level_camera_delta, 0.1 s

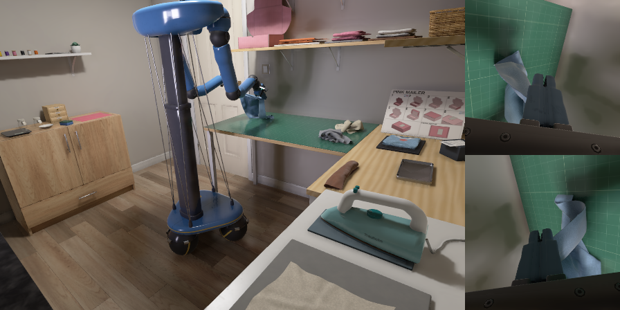R 239 378 2250, 46 71 54, -46 71 -54, 3. L 28 353 2378, 46 71 54, 46 -71 54, 2. Base. Camera 1380, -2 36 93, 100 6 0

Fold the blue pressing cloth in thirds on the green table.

R487522485495500505503 L484523482495500505498 B500500500
